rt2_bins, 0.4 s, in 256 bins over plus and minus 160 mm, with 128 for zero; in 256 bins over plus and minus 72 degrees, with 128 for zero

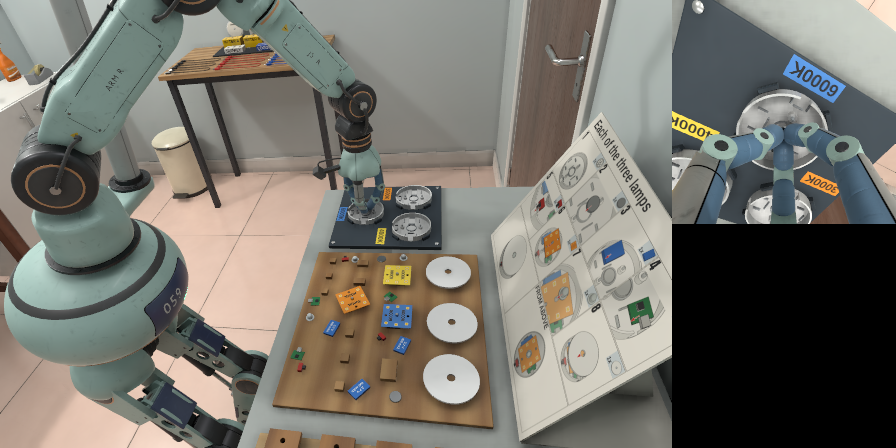R 418 263 34, -1 -1 -100, 1 100 -1, 3, tips 0 -9 147, 8 4 147, -9 5 147. Base. Camera 582 -529 617, -23 76 -61, 97 18 -14

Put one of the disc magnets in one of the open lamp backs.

0 128 128 125 128 128 128 255 128 128 128 128 128 128 128 128 128 128 128 128
